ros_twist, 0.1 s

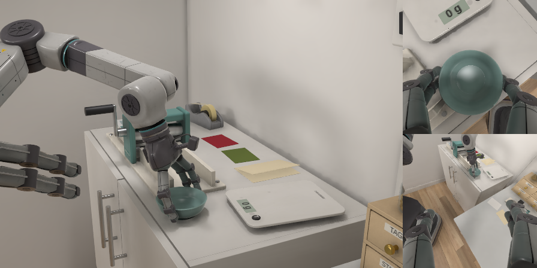R 566 -6 284, -6 78 -62, 96 21 17, 126, tips 0 -75 146, 12 74 147, -12 74 147. L 558 486 30, 35 6 -94, 4 -100 -5, 101, tips 0 60 146, 12 -58 147, -12 -58 147. Camera 920 -354 496, -34 88 -33, 94 35 -1

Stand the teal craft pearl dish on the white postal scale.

right_twist: {linear: {x: 0.000, y: 0.000, z: 0.000}, angular: {x: 0.00, y: 0.00, z: 0.00}}
right_gripper: {position: 0.126}
right_thumb: {thumb_x: 0.000, thumb_y: 0.000, thumb_z: 0.000}
right_index: {index_x: 0.000, index_y: 0.000, index_z: 0.000}
right_middle: {middle_x: 0.000, middle_y: 0.000, middle_z: 0.000}
left_twist: {linear: {x: 0.000, y: 0.000, z: 0.000}, angular: {x: 0.00, y: 0.00, z: 0.00}}
left_gripper: {position: 0.097}
left_thumb: {thumb_x: 0.000, thumb_y: 0.036, thumb_z: 0.000}
left_index: {index_x: 0.000, index_y: 0.000, index_z: 0.000}
left_middle: {middle_x: 0.000, middle_y: 0.000, middle_z: 0.000}
